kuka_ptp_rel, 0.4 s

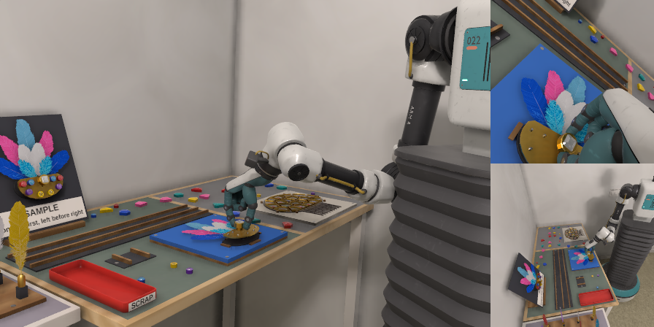R joints -3 8 113 -23 -89 56, 378 -353 56, 0 0 -100, 53 -85 0, 9, tips 14 30 125, 16 64 125, 6 45 70, -10 41 62, -22 41 55. Torso joints 388. Base. Camera 787 662 391, -37 -91 -18, -93 37 4

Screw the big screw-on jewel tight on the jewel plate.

GRIP(15.6)
SET_thumb({thumb_x -6.8, thumb_y -18.2, thumb_z 3.6})
SET_index({index_x 0.2, index_y 17.3, index_z 3.8})
